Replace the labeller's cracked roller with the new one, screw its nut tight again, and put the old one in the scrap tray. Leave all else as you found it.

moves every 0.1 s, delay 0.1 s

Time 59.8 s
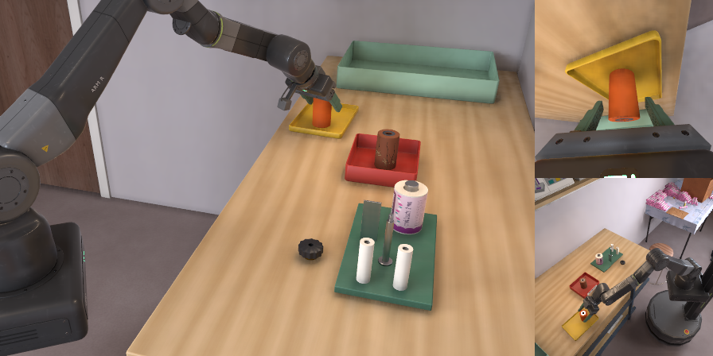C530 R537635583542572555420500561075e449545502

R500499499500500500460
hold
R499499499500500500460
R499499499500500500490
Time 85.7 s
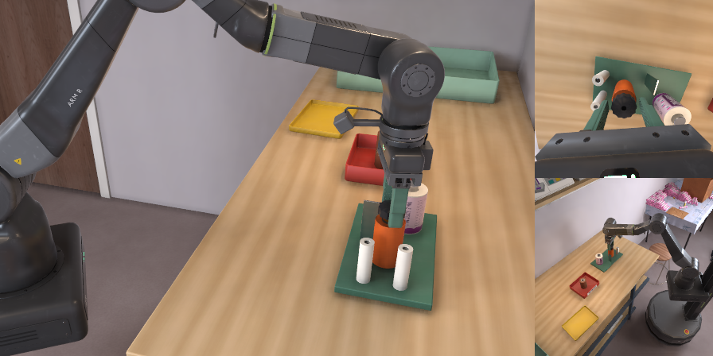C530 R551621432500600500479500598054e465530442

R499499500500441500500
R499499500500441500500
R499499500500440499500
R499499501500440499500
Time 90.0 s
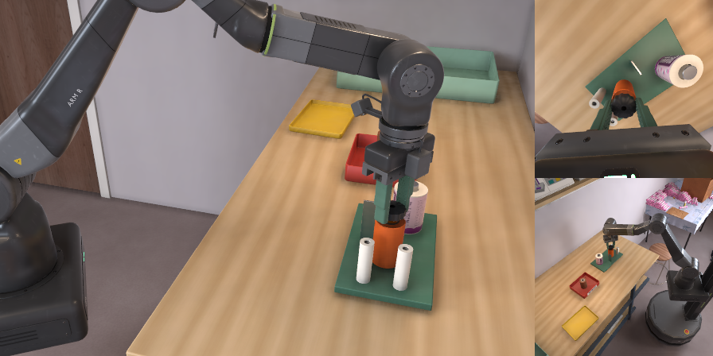C530 R551622432500600500588500548041e465530442

R499499500500560500500
R499499500500560500500
R499499501500560500500
R499499501500560500500
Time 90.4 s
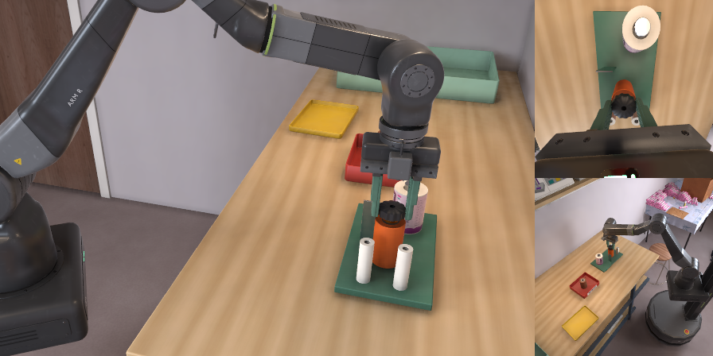C530 R551622432500600500596500472041e465530442

R499499501500560500500
R499499501500560500500
R499499500500547500500
R499499500500523500500
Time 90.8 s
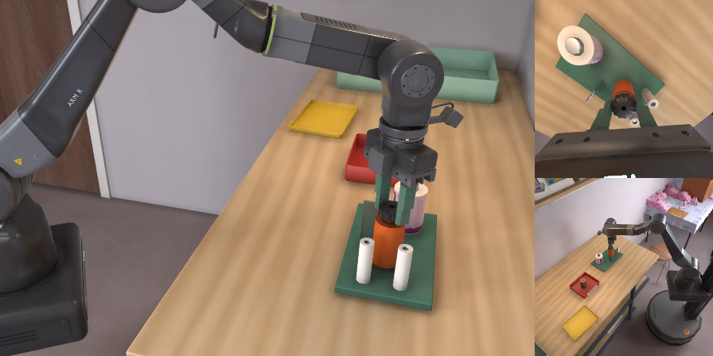C530 R551622432500600500534500406041e465530442

hold
hold
R499499501500500500514
hold
hold
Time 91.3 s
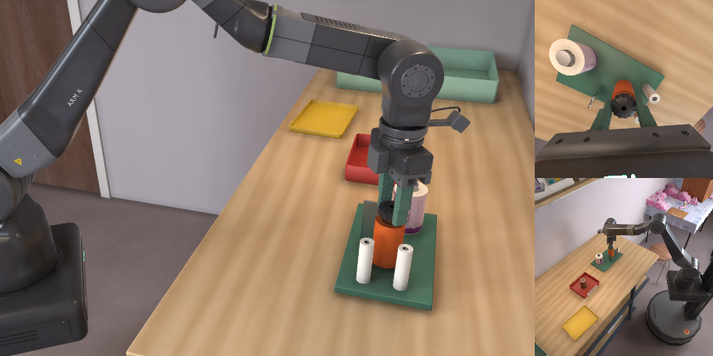C530 R551622432500600500529500404042e465530442

hold
R499499500500496500500
R499499500500475500500
R499499500500453500500
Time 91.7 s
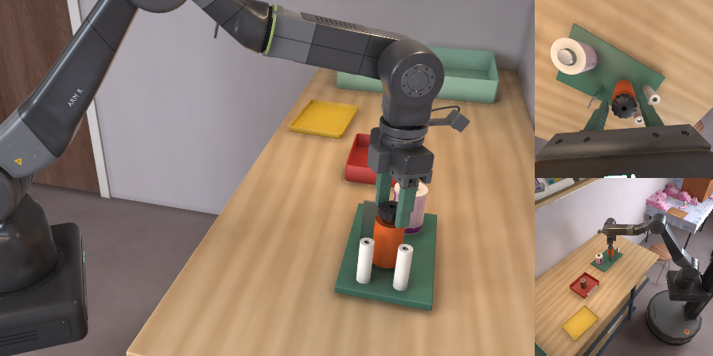C530 R551622432500600500536500407055e465530442

R499499500500442500500
R499499500500440500500
R499499500500440500500
R499499500500440500500
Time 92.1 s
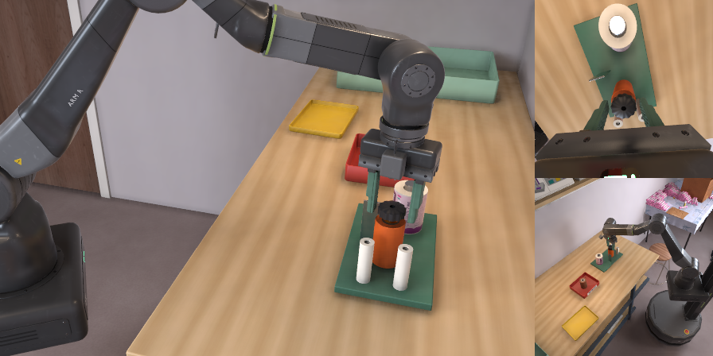C530 R552622432500600500597500476055e465530442

R499499500501440500500
R498499500501440500500
R498500500500441500500
R499499501500441500500
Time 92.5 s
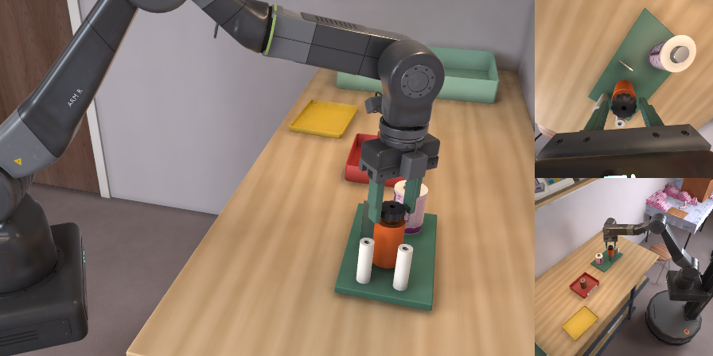C530 R551622431500600500579500561055e465530442

R500499501500440500500
R499499500500440500500
R499499500500440500500
R499499500500440500500
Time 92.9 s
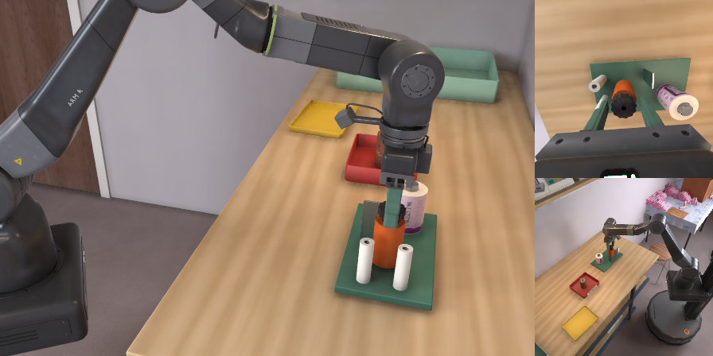C530 R551622432500600500513500599055e465530442

R499499501500440499500
R499499501500440499500
R499499500500440500500
R499500500500441500500
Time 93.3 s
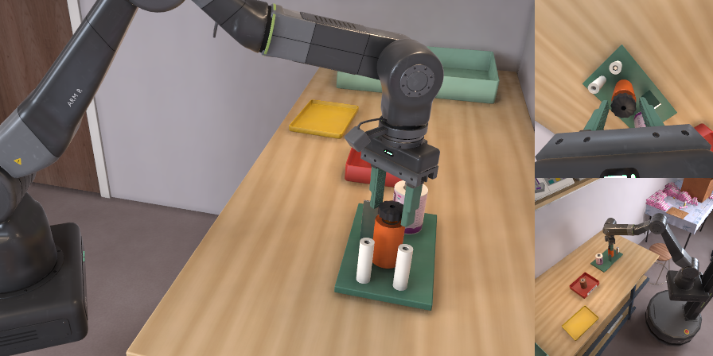C530 R551621432500600500430500572055e465530442

R499500500500441500500
R498499500500440500500
R499499500500440500500
R499499500500440499500
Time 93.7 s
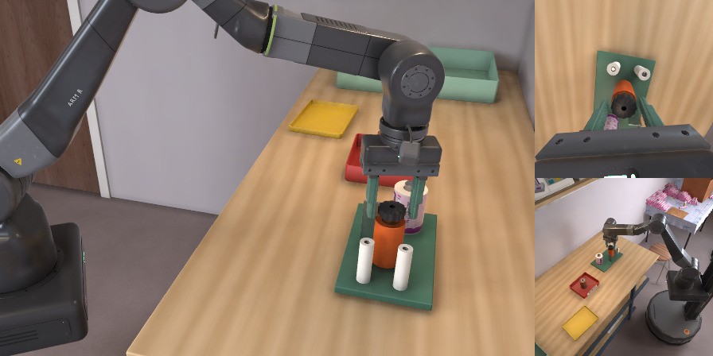C530 R551622432500600500400500490055e465530442

R499499501500440499500
R499498501500440500500
R499499500500440500500
R499499500500445500500
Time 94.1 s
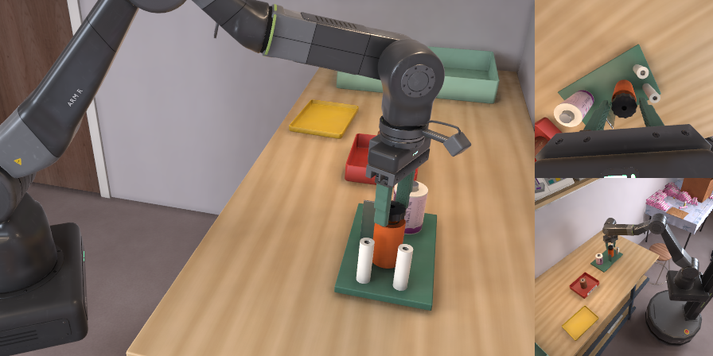C530 R551622432500600500455500411055e465530442

R499499500500466500500
R499499501500487499500
hold
hold
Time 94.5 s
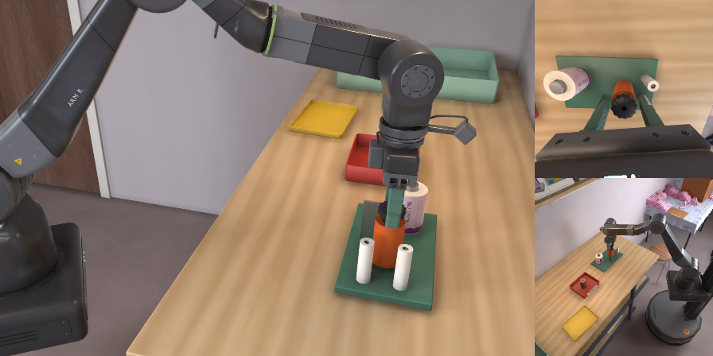C530 R551622432500600500485500401055e465530442

R499499500500501500460
R499499500500501500460
R499499500500500500460
hold
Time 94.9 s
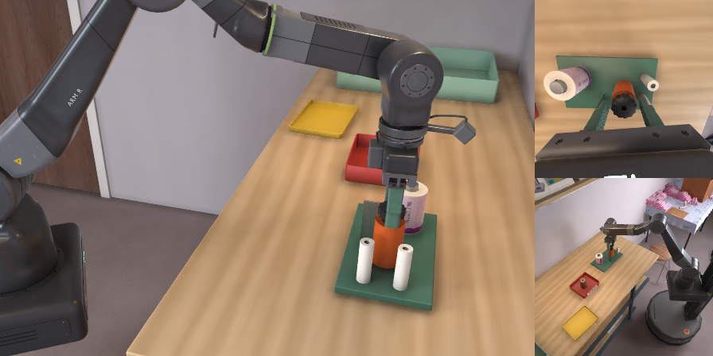C530 R551622432500600500484500401055e465530442

R499499500500500500460
R499499500500500500490
R499499500500504500490
R499500500500525500490
